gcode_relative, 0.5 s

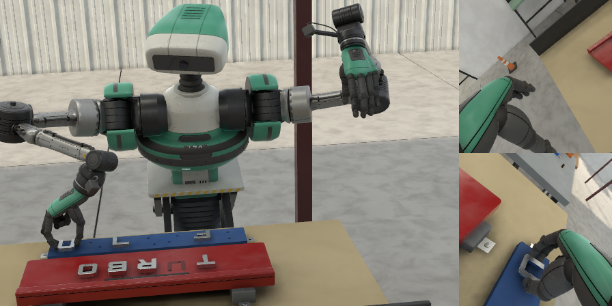R 442 -341 36, 0 1 -100, 0 -100 -1, 35, tips 15 22 124, 24 71 125, 6 71 125, -10 40 61, -21 39 55. L 447 361 332, 0 0 -100, -100 0 0, 96, tips 15 12 123, 21 -106 124, 4 -106 125, -13 -107 122, -28 -104 102. Base. Camera 2116 -98 811, -94 9 -32, 11 99 -4

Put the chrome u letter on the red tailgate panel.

T1 G91 G1 X8.2 Y11.1 Z26.3 A0.0 B0.1 C11.2 S20.1
T1 M100 (ring) 0.1 0.9 -3.1
T1 M100 (little) -0.5 1.5 -2.0
